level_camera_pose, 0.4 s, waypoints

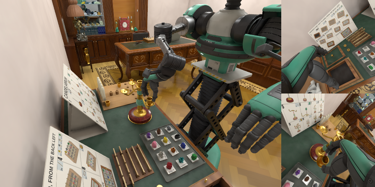R 43 362 550, 0 100 0, -56 0 83, 42, tips 14 18 124, 24 75 125, 6 76 125, -10 40 62, -22 40 56. L 263 264 242, 0 100 -1, 91 0 40, 96, tips 15 12 123, 21 -106 124, 4 -106 125, -13 -107 122, -28 -104 102. Base. Camera 579, 0 53 85, 100 0 0
R511591388500600500444500583042t500500500i500500500m500500500r500500500l500500500 L566566310500600499591500540096t500500500i500500500m500500500r500500500l500500500 B500500500

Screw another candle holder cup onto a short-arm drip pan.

R503578403500600500444500583043t501500500r500499503l501500502 L566566311500600500591500541096
